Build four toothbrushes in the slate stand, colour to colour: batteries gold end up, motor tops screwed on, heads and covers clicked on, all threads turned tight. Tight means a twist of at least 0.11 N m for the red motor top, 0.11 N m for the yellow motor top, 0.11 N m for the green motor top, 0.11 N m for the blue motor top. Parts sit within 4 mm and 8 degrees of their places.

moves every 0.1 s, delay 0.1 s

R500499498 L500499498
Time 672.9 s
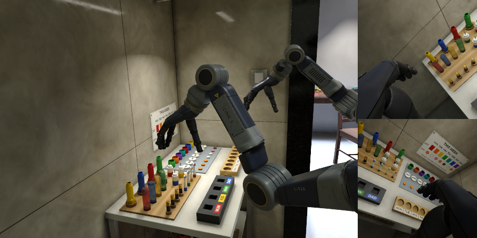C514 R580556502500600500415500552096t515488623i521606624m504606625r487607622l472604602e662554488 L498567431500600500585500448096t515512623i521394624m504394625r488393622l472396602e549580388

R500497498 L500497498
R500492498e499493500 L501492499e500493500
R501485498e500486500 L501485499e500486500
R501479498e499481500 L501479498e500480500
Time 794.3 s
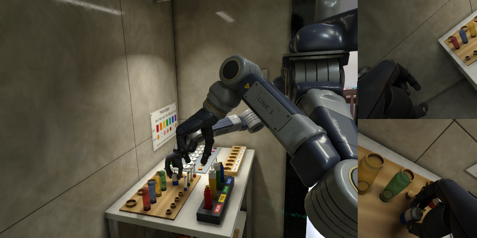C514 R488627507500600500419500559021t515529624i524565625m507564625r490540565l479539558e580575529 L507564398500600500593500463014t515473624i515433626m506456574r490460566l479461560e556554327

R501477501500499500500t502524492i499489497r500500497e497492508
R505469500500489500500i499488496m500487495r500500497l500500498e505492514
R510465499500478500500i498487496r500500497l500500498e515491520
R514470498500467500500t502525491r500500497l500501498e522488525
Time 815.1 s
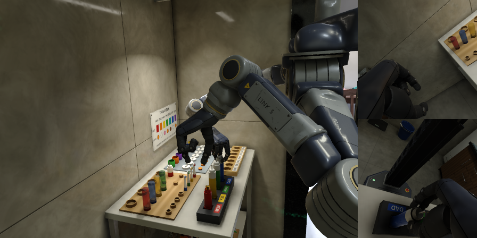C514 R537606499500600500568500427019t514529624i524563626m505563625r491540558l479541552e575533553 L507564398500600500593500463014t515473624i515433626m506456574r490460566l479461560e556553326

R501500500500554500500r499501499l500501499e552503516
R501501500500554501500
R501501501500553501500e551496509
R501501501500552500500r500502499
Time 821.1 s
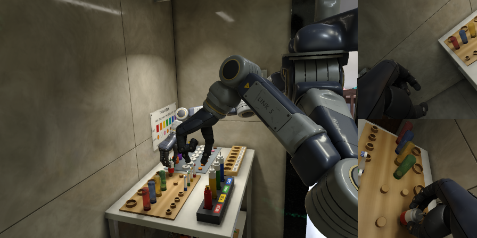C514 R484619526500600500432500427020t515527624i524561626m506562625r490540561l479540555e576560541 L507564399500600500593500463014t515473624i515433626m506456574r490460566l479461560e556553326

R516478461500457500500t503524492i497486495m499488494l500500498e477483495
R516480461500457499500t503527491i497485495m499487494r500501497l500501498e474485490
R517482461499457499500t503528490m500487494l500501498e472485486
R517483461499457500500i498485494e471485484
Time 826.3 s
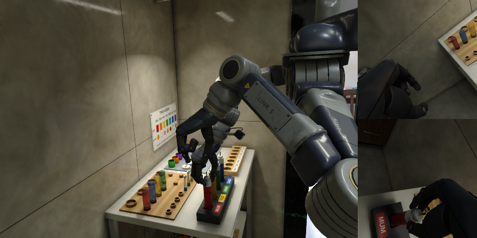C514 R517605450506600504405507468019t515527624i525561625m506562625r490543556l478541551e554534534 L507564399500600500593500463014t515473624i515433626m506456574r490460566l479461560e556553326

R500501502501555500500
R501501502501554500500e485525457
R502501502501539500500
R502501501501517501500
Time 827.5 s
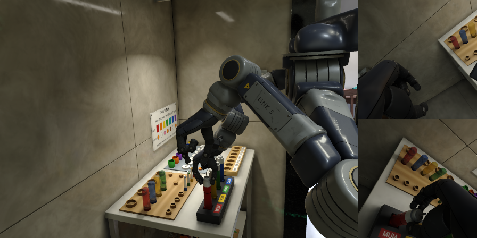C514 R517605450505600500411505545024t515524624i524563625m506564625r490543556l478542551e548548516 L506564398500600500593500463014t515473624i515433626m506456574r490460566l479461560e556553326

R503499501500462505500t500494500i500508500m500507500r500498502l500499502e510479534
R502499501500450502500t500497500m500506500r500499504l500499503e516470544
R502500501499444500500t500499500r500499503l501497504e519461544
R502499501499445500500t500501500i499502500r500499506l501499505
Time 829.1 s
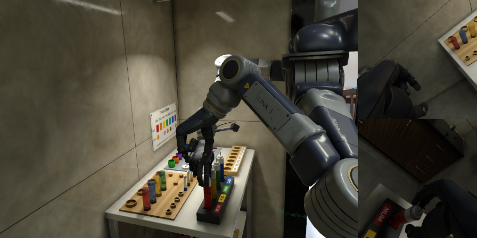C514 R518605451500600500467500406035t515521624i523572625m506571625r490540566l478539559e553514536 L507564399500600500593500463014t515473624i515433626m506456574r490460566l479461560e556553326

R501500499500489500500
R501499500500487500500e501517500
R501499501500476500500
R501500500500464500500e493526488
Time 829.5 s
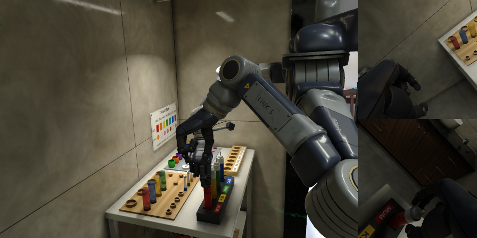C514 R517605451500600500494500400035t515521624i523572625m506571625r490540566l478539559e555527538 L507564398500600500593500463014t515473624i515433626m506456574r490460566l479461560e556553326

R502500500500457500500
R501500500500450501500e477512467
R501500500500445501500
R502499499500443500500e471500448
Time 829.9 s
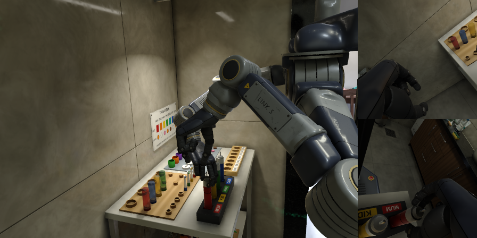C514 R517606451500600500554500416035t515521624i523572625m506571625r490540566l478539559e549532529 L507564399500600500593500463014t515473624i515433626m506456574r490460566l479461560e556553326

R502500500501443500500
R502499500501443501500e479493445
R502499501501443500500
R501499501501444501500e488490452
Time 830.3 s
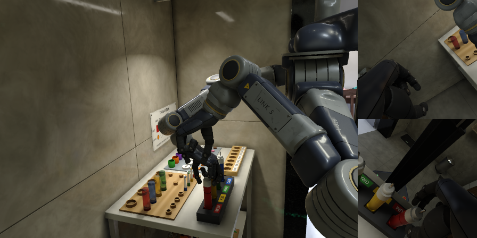C514 R518605450500600499600500498035t515521624i523572625m506571625r490540566l478539559e538531500 L506564398500600500593500463014t515473624i515433626m506456574r490460566l479461560e556553326

R501500501501448501500
R501499501501457501500
R502499501500470500500e498493485
R501499502500485500500
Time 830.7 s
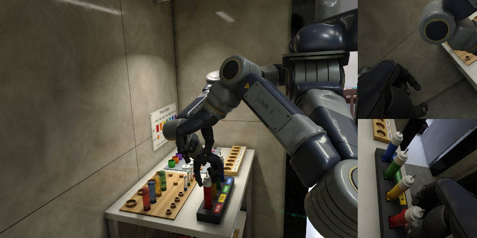C514 R518605450500600500583500556035t515521624i523572625m506571625r490540566l478539559e537528491 L507564398500600500593500463014t515473624i515433626m506456574r490460566l479461560e556553326

hold
hold
Rt500502500i500497500m500498500
R502500500t500505500i500495500m500495500
Ri500495500
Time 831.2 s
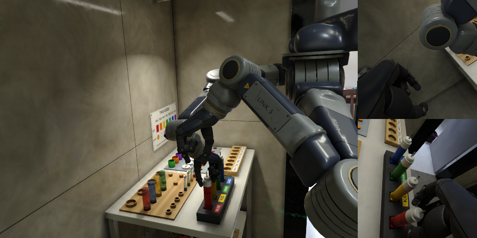C514 R518605450500600500578500562035t515522624i523571625m506571625r490540566l478539559e537527489 L506564398500600500593500463014t515473624i515433626m506456574r490460566l479461560e556553326

Rt500504500i500495500m500495500
Rt500504500i500495500m500495500
Rt500504500i500495500m500495500
Rt500499500i500499500m500495500
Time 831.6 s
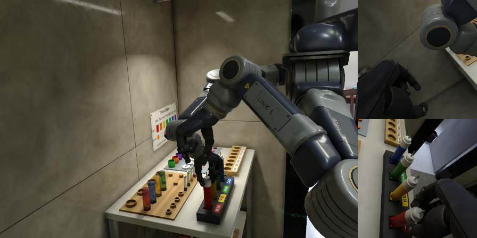C514 R518605450500600500578500562024t515527624i524565626m506565625r490540566l478539559e537527489 L507564398500600500593500463014t515473624i515433626m506456574r490460566l479461560e556553326

R501500500500502500500t500510497i499495498m500496498r500500499
R501500500500512500500t502521493i499490496m500492496r500500497l501500497
R501500501500524500500t503530489i498487495m500489494
R501500502500537501500t503528490r500500497e502507518
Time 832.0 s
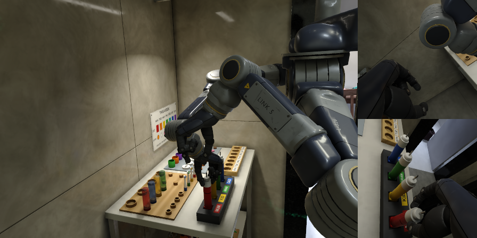C514 R518605450500600500583500556020t515528624i524563625m506563625r490540565l479539559e537528489 L507564398500600500593500463014t515473624i515433626m506456574r490460566l479461560e556553326

R501500501500548501500i498486495m499487494r500500497l501501498
R501500501500553500500t504527490l501501498e509508539
R501500501500554500500r500500497l500500498
R501500501500554500500l500500498e516507548
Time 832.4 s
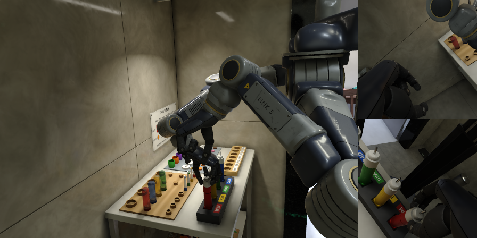C514 R518606450500600500600500491019t514529624i524563625m506563625r490540561l479540555e538531502 L506564398500600500593500463014t515473624i515433626m506456574r490460566l479461560e556553326

R501500501499554501500r500501497l500500498e521503551
R501500502499554501500
R501500502500554500500t505527490r500501498l500501498e528497547
R501500501500554500500
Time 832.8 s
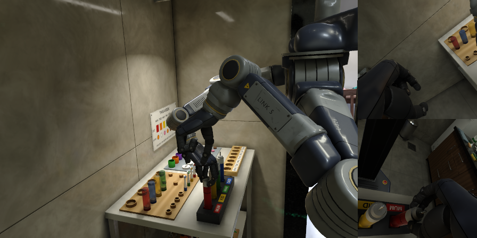C514 R517606450500600500552500414019t514529624i525563625m506563625r490541558l479540553e549533529 L507564398500600500593500463014t515473624i515433626m506456574r490460566l479461560e556553326

R501500501500551501500e521481531
R502500500500540501500r499501499l500501499e511472518
R502500501500529501500e501467505
R502500501500524501500
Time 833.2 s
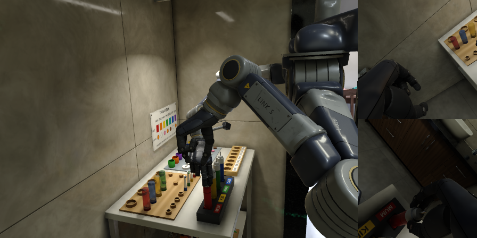C514 R517606451500600500491500400019t515529624i525563625m506563625r490541557l478541551e554525537 L507564399500600500593500463014t515473624i515433626m506456574r490460566l479461560e556553326

R502500500500523500500r500501499e490456486
R502501500500521500500
R501501500500515500500e481444455
R507503498500509498500e488469469
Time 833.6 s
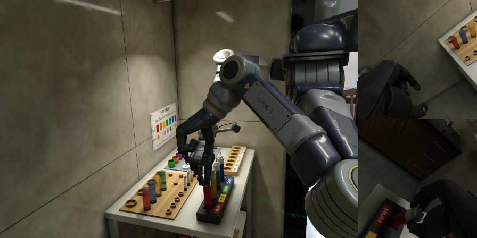C514 R518606451500600500457500410019t515529624i525563625m506563625r490542556l478542551e550505530 L507564399500600500593500463014t515473624i515433626m506456574r490460566l479461560e556553326

R510504497500507497500e506526520
R501500502500510500500e520558549
R494499507500512502500
R496500504500511502500
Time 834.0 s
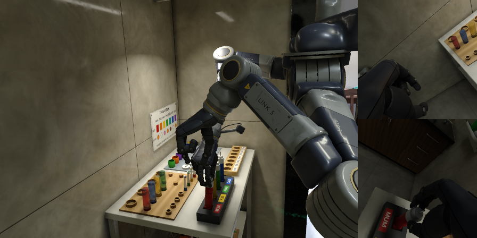C514 R519606450501600500446501416019t515529624i525563625m506563624r490543556l478542551e551509533 L506564398500600500593500463014t515473624i515433626m506456574r490460566l479461560e556553327

R500500500500510501500
R501499499500509500500
R501499500501509500500
R501500500500509500500
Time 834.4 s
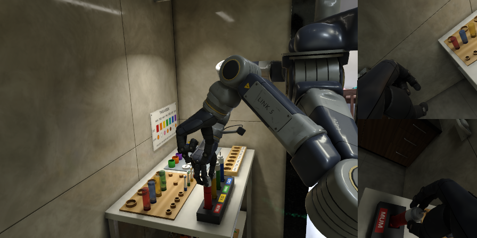C514 R518606451500600500433500425019t515529624i525563625m506563625r490543556l478542551e555520538 L507564398500600500593500463014t515473624i515433626m506456574r490460566l479461560e556554327

R501500501500509500500
R501500501500518500500
R501500500500536500500t506527490e501542492
R501500500500549500500
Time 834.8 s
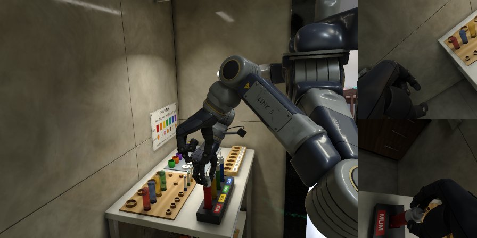C514 R518606451501600500420500440019t515529624i525563625m506563625r490543556l478542551e557529539 L506564398500600500593500463014t515473624i515433626m506456574r490460566l479461560e556553327

R501499500501554501500e485542465
R501499500501554501500
R501500499501554501500e482530450
R502500500501544500500
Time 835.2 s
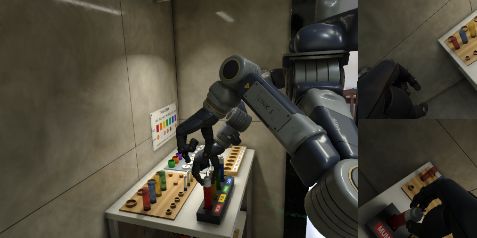C514 R518606451500600499401500514019t517529624i525563625m506562624r490543556l478542551e553548526 L507564398500600500593500463014t515473624i515433626m506456574r490460566l479461560e556553327

R503500500501522500500
hold
hold
R501499501500500500500t503528489m500489495
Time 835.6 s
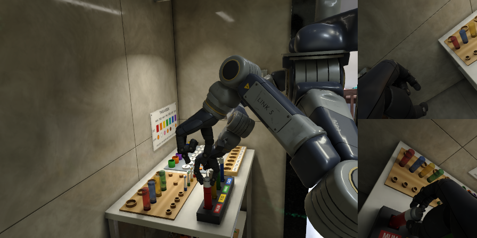C514 R518606450500600500414500551019t517529624i525563625m506562624r490543556l478542551e550554514 L506564398500600500593500463014t515473624i515433626m506456574r490460566l479461560e556553327

hold
Rt501516496i498492498m500494498
Rt500501500i500499500m499499500
R501499500500501500500t500498500i500501500m499501500
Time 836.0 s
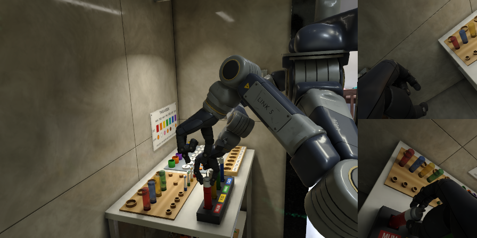C514 R518606451500600500414500552019t517529624i525563625m507562625r490543556l478542551e550554514 L506564398500600500593500463014t515473624i515433626m506456574r490460566l479461560e556554327

R501499501500500500500t500498500i500502500m500502500
R501499501500494500500t501497499i500504499m500503499
R501499500500483501500t500495500i500506500m500507500r500499502l500499501
R501499500500470501500t499496500r500499504l500498504e506483528
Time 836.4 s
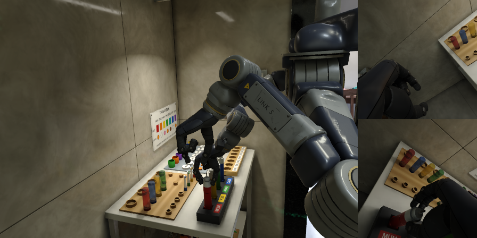C514 R518606450500600500411500546027t517525624i525567625m506565625r490543556l478542551e550552517 L506564398500600500593500463014t515473624i515433626m506456574r490460566l479461560e556554327

R501500501500456500500i499504500r500497505l501497504
R502500502500447499500t498500500m500502500r500499506l501499505e517466547
R502499501499444499500i499501500
R502499501499449500500r500501503l500500503e512456530
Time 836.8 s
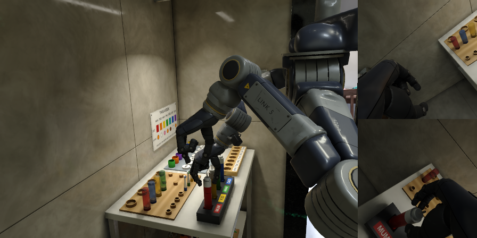C514 R518606451500600501401500489035t516521624i524572625m506571625r490540561l478539555e554543531 L507564398500600500593500463014t515473624i515433626m506456574r490460566l479461560e556554327

R501499500499460501500r500500502
R501499500499469500500r500500502l500500502
R501499500499472499500
R501499500499474500500r500500501l501500501
